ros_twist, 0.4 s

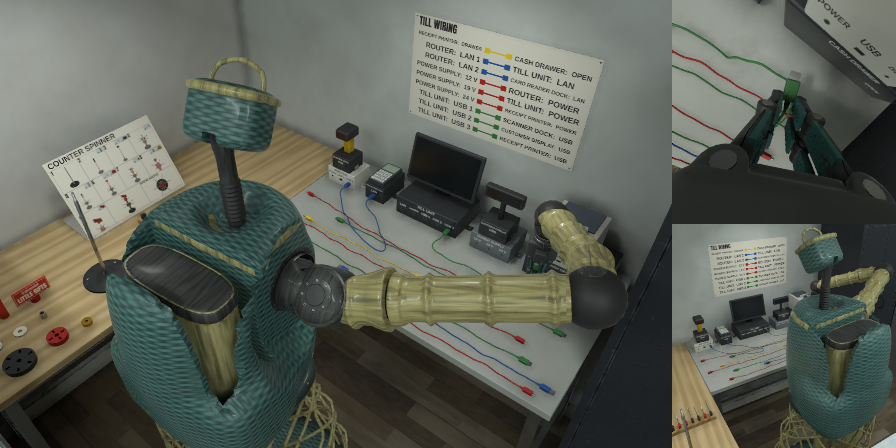R 681 -524 124, 10 2 -99, 20 -98 0, 15. Base. Camera -584 -714 1314, 62 44 -65, 56 -83 -3

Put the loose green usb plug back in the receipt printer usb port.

twist: {linear: {x: 0.043, y: -0.088, z: -0.004}, angular: {x: 0.00, y: -0.01, z: -0.62}}
gripper: {position: 0.008}
cmd_vel: {linear: {x: 0.000, y: 0.000}, angular: {z: 0.002}}
